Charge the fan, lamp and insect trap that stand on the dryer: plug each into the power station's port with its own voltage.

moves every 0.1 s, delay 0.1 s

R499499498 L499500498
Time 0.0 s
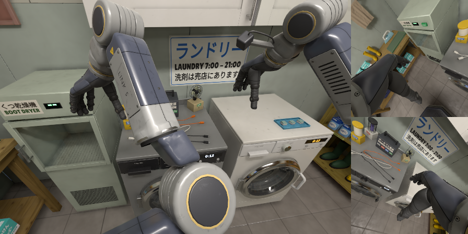C535 R553553356500600500492500600096t515488623i521606624m504606625r487607622l472604602e602554295 L449557337501600500594499467096t515512623i521394624m504394625r487393622l472396602e505555278

L499499499
L498498500502500500500
L496497502504499499500e496503506
L494495504506499499500e494505509
L492492507508499499500e493506510
L491489509510498499500e491506512
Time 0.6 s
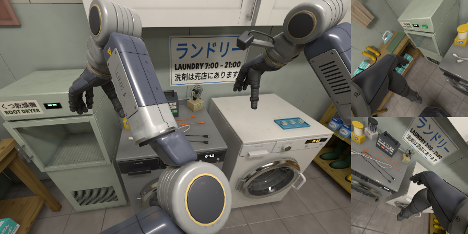C535 R553553356500600500492500600096t515488623i521606624m504606625r487607622l472604602e602554295 L447555340502600507595501468096t515512623i521394624m504394625r487393622l472396602e503557280

L490486510513498499500e489508514
L489483511515499499500e488510514
L489480513517500500500e485513517
L490476514518500500500e482515519
Re500501500 L491473514520501501500e480514518
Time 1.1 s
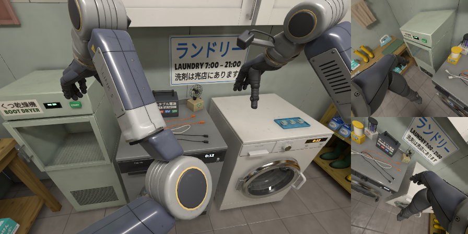C535 R553554356500600500492500600096t515488623i521606624m504606625r487607622l472604602e602554295 L443546348502594533595508471096t515512623i521394624m504394625r487393622l472396602e496563289

L494471514521503502500e478517518
L497467513521505504500e473516520
L501466512521506505500e471517519
L505466511521508506500e468518518
R499499499 L509467509520510508500e462518518
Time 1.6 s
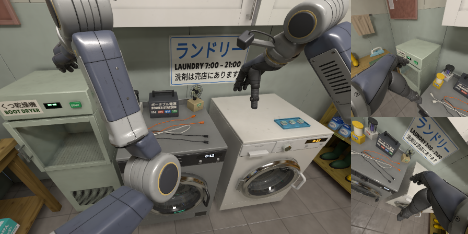C535 R553553356500600500492500600096t515488623i521606624m504606625r487607622l472604602e602553295 L442526358501572569591529469096t515512623i521394624m504394625r487393622l472396602e482571299

L511470506519510510500e454520518
L511475503517509512500e449518516
L508481500514508514500e444514513
L505489498510507515500e440512509
L501499498506505515500e439511504
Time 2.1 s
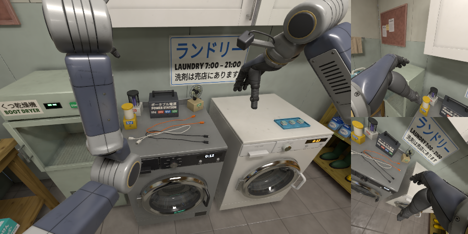C535 R553553356500600500492500600096t515488623i521606624m504606625r487607622l472604602e602553295 L447513361498552586577555468096t515512623i521394624m504394625r487393622l472396602e453579306

L498509499503504515500e439510498
L496518501500503515500e440509493
L495527502497503514500e441508488
L494537503493503513500e445507484
L491545504490503512500e446506479
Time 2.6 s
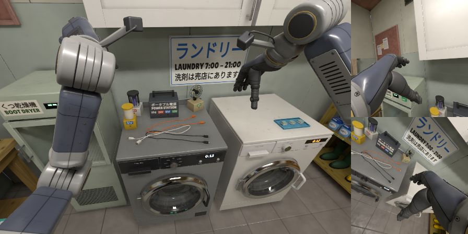C535 R553553356500600500492500600096t515488623i521606624m504606625r487607622l472604602e602554295 L447523362490550586556574463096t515512623i521394624m504394625r487393622l472396602e422584302

L488552503488503511500e449506475
L486557500486503509500e455506473
L484560496484502506500e460505472
L482561493483501504500e464504471
L481560489483500503500e468503471
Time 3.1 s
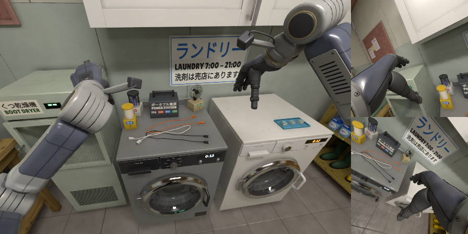C535 R553553356500600500492500600096t515488623i521606624m504606625r487607622l472604602e602554295 L439554362483568572541571443096t515512623i521394624m504394625r487393622l472396602e398587287

L481558486483500502500e473503472
L482555483484500501500e477503472
L483550482485499499500e481503474
L485544481486499499500e486502478
L488538481488499498500e489501481
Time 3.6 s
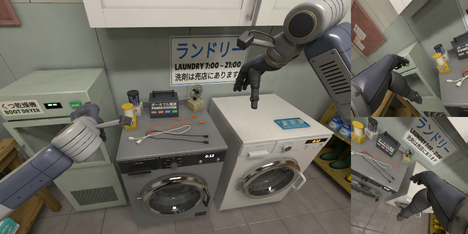C535 R553553356500600500492500600096t515488623i521606624m504606625r487607622l472604602e602554295 L430585353482585549541552425096t515512623i521394624m504394625r487393622l472396602e386589272

L490532482490499498500e491500483
L492525485491499499500e493500487
L494518488493499499500e496500492
L497511491496499499500e497500495
L499505495
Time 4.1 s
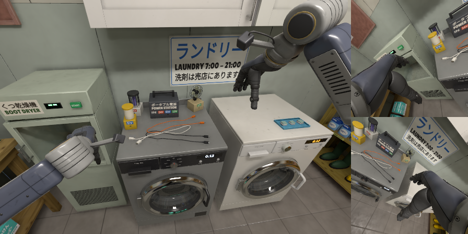C535 R553553356500600500492500600096t515488623i521606624m504606625r487607622l472604602e602554295 L425600345484593534543538418096t515512623i521394624m504394625r487393622l472396602e382589265

L499501498499500500500
hold
hold
hold
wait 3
L500498498
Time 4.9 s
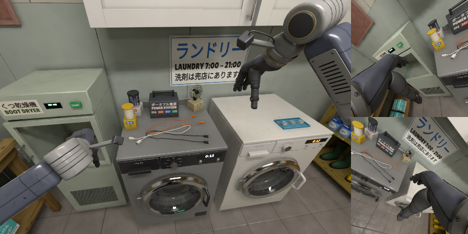C535 R553553356500600500492500600096t515488623i521606624m504606625r487607622l472604602e602554295 L425601344484593533544536418096t515512623i521394624m504394625r487393622l472396602e382589265

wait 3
Lm500501500
Li498500500m500512501r500507501l500501501
Li496500500m500543488r500533498l502518507
Li495500500m501558464r502561474l505549500
Lm502544455r502555453l507562474
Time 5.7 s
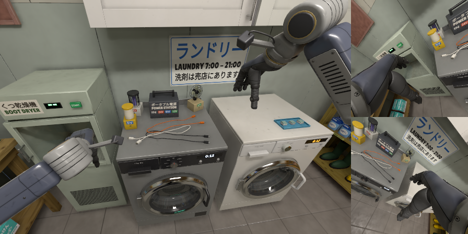C535 R553553356500600500492500600096t515488623i521606624m504606625r487607622l472604602e602554295 L425601344484593533544537418088t515512623i518395624m504424620r487416622l473407607e382589265

Li498500500m502520465r504531452l505543454
Lm501505485r502507473l503515461
Lm501502493l501500480
Lm500500495r500500495l501500493
Re497504504 Lr500499495
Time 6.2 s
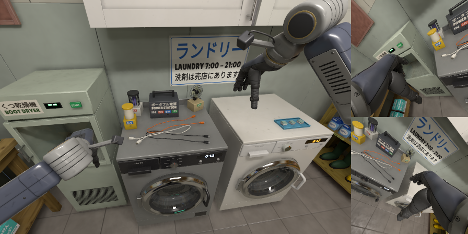C535 R553553356500600500492500600096t515488623i521606624m504606625r487607622l472604602e602554295 L425601344484593533544537418072t515512623i516395624m506457577r490460570l479461562e382589265

Re492509509 Lm500500499
Re489514512
hold
hold
hold
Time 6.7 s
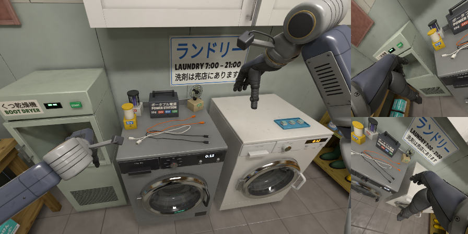C535 R553553356500600500492500600096t515488623i521606624m504606625r487607622l472604602e599558298 L425601344484593533544536418072t515512623i515394624m506457575r490459566l479461560e382589264

hold
B504498502
B511494504
B520489508
L502501503 B529485511
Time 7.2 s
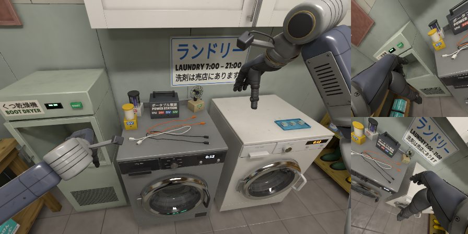C535 R553553356500600500492500600096t515488623i521606624m504606625r487607622l472604602e600558302 L425601345484593533544537418072t515512623i515394624m506457575r490459566l479461560e383589267

B537481514
B543478516
B548476518
B551474520
B554472521
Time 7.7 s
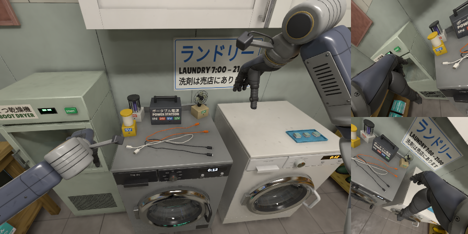C535 R553553356500600500492500600096t515488623i521606624m504606625r487607622l472604602e600558303 L425601344484593533544536418072t515512623i515394624m506457575r490459566l479461560e383589267

B556471522
B556472522
B554473521
B551474519
L499499497 B547476518
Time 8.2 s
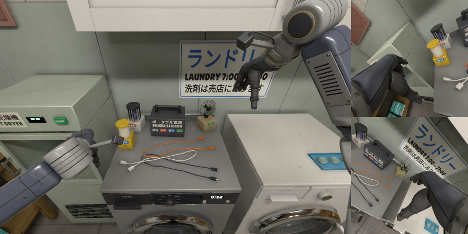C535 R553553356500600500492500600096t515488623i521606624m504606625r487607622l472604602e600558301 L425601344484593532544536418072t515512623i515394624m506457575r490459566l479461560e383589266

B541479516
B535482514
B527485511
B519489508
B510494504
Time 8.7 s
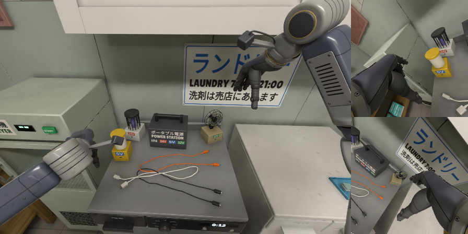C535 R553553355500600500492500600096t515488623i521606624m504606625r487607622l472604602e599558297 L425601343484593532544536418072t515512623i515394624m506457575r490459566l479461560e382589263

hold
hold
hold
hold
hold
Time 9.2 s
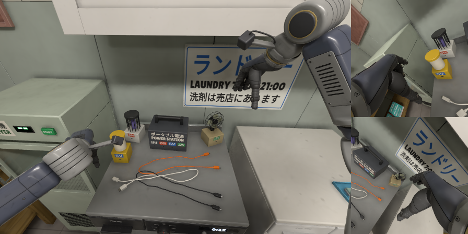C535 R553553356500600500492500600096t515488623i521606624m504606625r487607622l472604602e600558299 L425601344484593533544537418072t515512623i515394624m506457575r490459566l479461560e382589265

hold
hold
hold
hold
hold
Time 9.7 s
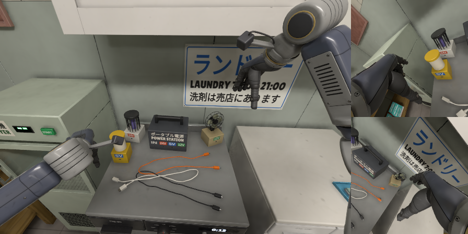C535 R553553356500600500492500600096t515488623i521606624m504606625r487607622l472604602e599558298 L425601344484593533544537418072t515512623i515394624m506457575r490459566l479461560e382589265

R502502500t500507501i500493501m500492500r500493500l500495503 L506502501500501499500t500493502i500507502
R503505502501500500500t500512501i500488501m500488500r500488500l500491505e507502494 L514504503500501498500t500488501i500511501
R506510504503500501500t500511501i500487501m500488500r500488500l500491504e513501488 L527507505499502496500t500489501i500511501
R509514504504500501500t500512500i500489500m500488500r500488500l501490504e516505485 L537510507499504494500t500490499i500512495
R512517504503501501500t500512500i500489500m500488500r500488500l501492503e515507485 L544513509499505493500t500491495i500512488
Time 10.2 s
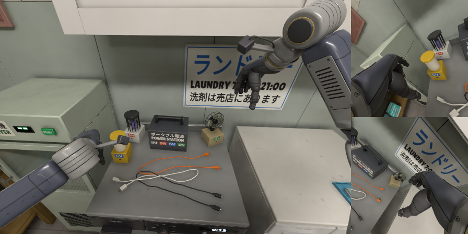C535 R555557357499600503492497600079t515500624i521592626m504594625r488594622l472595607e604559294 L434604346489594532543534416054t515501625i516407625m506457575r490459566l479461560e387591271

R511517504503501501500t500512500i500489500m500488500r500488500l500489502e512512488 L547514510499504493500t500489488i501513483
R511517504503501501500t500512500i500489500m500488500r500488500l500493501e509514490 L548514510499504493500t501488483i501510487
R510516504503501500500i500497500m500498500r500495500l500494500e506516492 L548514510499504492500t501491487i501510494
R510516502502501500500t500501500i500498500m500498500r500498500l500499500e506517492 L547515510499504492500t501488493i501510499
R510515501502501500500t500499500i500498500m500499500r500498500l500496500 L547514510499504492500t500490498i500505500
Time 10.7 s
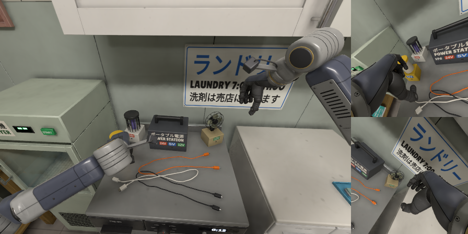C535 R561566360498600508494492599048t515516624i521579626m504580625r488579622l473582610e609566288 L460612352504595530540526412027t517484608i517426608m506457575r490459566l479461560e401595284

R510515501502501500500t501512498i500491499m500494499r500498500 L547514510499504492500t501490499i501505500
R510515501502501500500t500503500i500498500m500497500l500499500 L547514510499504492500t499501499i500502499m500500499l500500499e528508518
R510515501502501500500t500509499i500495499m500497499l500499500 L547514511499504492500t500497498i501508497m500500497r500500498l500499498e528505517
R510515500501502500500t499495500i500503500m500501500 L546515512499504492500t501500500i500502500m500499500r500501500l500499500e529505514
R510514500501502500500t500496500 L546514513499503492500t501498500m500500501r500500501l500500501e530504511
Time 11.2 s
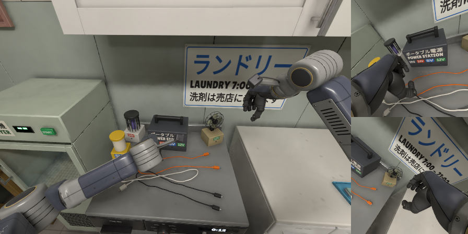C535 R566575362498599511496489599037t515522624i521573625m504575625r488577622l473580610e611574284 L486620358520594527537518409014t517475606i518435606m506457573r490459565l479461559e416599293

R510515499501502500500e501516493 L545515513499503492500i500500501e531504510
R509515499e500517494 L545515514499503492500t500493498i501507497m500500498r500499498l500500498e531503509
R509515500501502500500 L544516516499503492500t500499500i500499500m499500500r499500500l501500500e532502508
R510515500 L543516518499503492500m500500501l501500500e533500507
R510516499501502499500 L542517520498503492500t500502501l500500501e533498507
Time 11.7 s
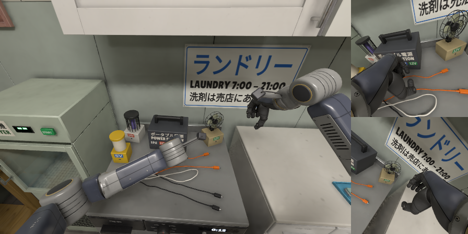C535 R573584362498599513500487599044t515518624i521576625m504576625r488577622l473579610e612583279 L514630368536591522533509406011t517471606i518435607m506457574r490460566l479461559e434600298

R511517499501502499500 L541518522498502491500e535497506
R511517500502502500500 L538519523498502491500e536496504
R512518499501502500500 L533522523499502493500e536496501
R511518499501502499500 L526524520499501494500e534496499
R509515499501502499500 L515521512500501496500
